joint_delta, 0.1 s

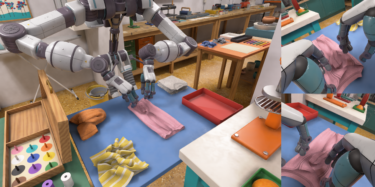R joints 82 73 -87 123 41 -37 62, 596 -247 62, 0 26 -97, 98 20 5, 38, tips 21 29 153, 30 87 154, 6 87 154. L joints 70 27 -75 119 20 -77 77, 577 -136 58, -1 -25 -97, -98 21 -5, 38, tips 21 -29 153, 30 -87 155, 6 -87 154. Torso joints 484. Base. Camera 1302 -621 585, -73 46 -51, 55 83 -5

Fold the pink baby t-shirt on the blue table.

R474492511511443474576500t500500500i500500500m500500500 L487484502491480478529501t500500500i500500500m500500500
